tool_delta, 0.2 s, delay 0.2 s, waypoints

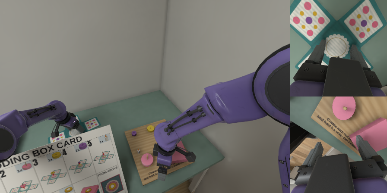R 77 563 270, 0 100 0, 26 0 97, 94. L -405 624 504, 7 97 25, 96 0 -29, 69. Base. Camera 640, 0 60 80, 100 0 0

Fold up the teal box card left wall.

R500501500500501500500 L512546507500500500501 B501500500
